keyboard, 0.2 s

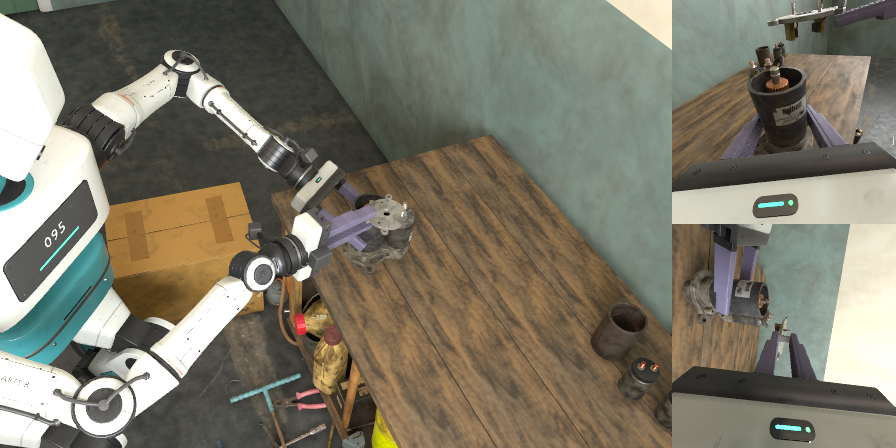R 102 901 826, 76 15 63, 15 -99 6, 21. L 125 1038 915, 79 38 -48, -52 0 -86, 75. Camera 1141, 4 74 67, 100 -5 0

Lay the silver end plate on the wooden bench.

R> d12 f18 s37 e3 x11 L> x12
